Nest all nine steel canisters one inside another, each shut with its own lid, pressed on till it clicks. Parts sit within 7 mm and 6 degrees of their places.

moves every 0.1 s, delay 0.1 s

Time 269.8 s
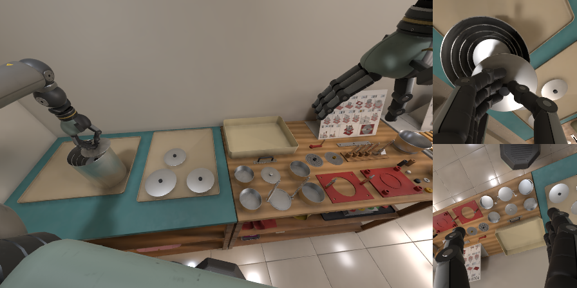C548 R578553321500600500402500519126t500425645i523574647m500574647r477574647e601483249 L361627367500600500563500578008t500513644i523493644m500488646r477492645e372543295

L489499495
L477500490500500501500
L476507489501500501500
L481515491
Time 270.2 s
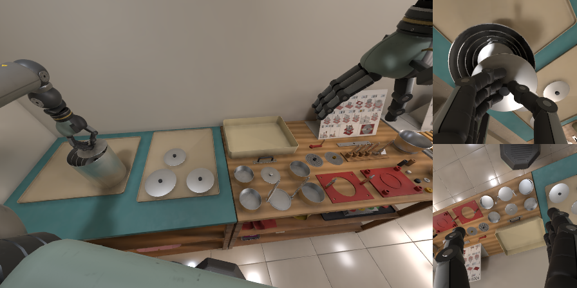C548 R578553321500600500402500519126t500425645i523574647m500574647r477574647e601483249 L356627365500600500563500578008t500513644i523493644m500488646r477492645e371543294

L490522494501500501500
L498525498
L502523499501500501500
L502518499501500501500
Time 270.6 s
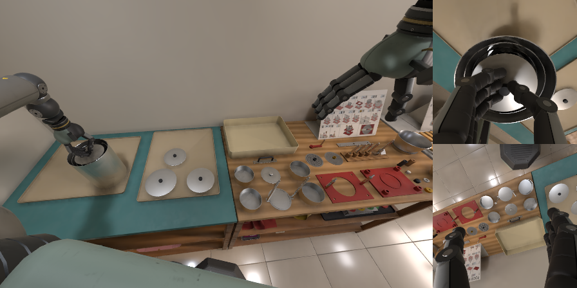C548 R578553321500600500402500519126t500425645i523574647m500574647r477574647e602483249 L351637363499600501563500577008t500513644i523493644m500488646r477492645e370547293

L501510498t500496498i500499500
L501503498t500497499i500499501
Li500498501m500504499r500503499
Li500499501
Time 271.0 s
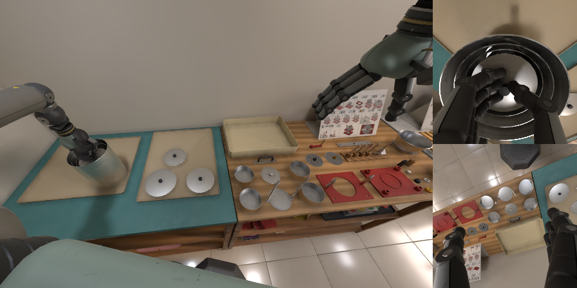C548 R578553321500600500402500519126t500425645i523574647m500574647r477574647e601483249 L351643363498600502563500577008t500514644i523493645m500488646r477492645e370549293

Lt500495498
hold
L502498499
L502498499t500496499
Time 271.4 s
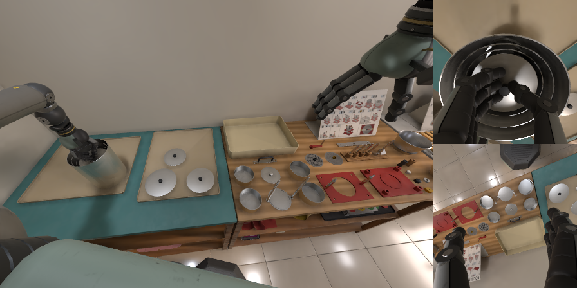C548 R578553321500600500402500519126t500425645i523574647m500574647r477574647e601483249 L351643364498600502563500577008t500514645i523492646m500488647r477491645e370549293

hold
L501498499
Lt500497499
hold
